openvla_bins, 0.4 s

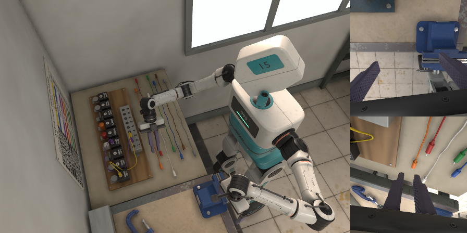R -103 175 1631, 13 93 35, 92 -25 31, 21. L 228 376 1289, 2 53 85, -45 -75 48, 128. Base. Camera 1576, -2 -53 -85

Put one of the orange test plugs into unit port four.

134 149 150 136 155 126 41 128 128 128 128 128 128 255 128 128 128
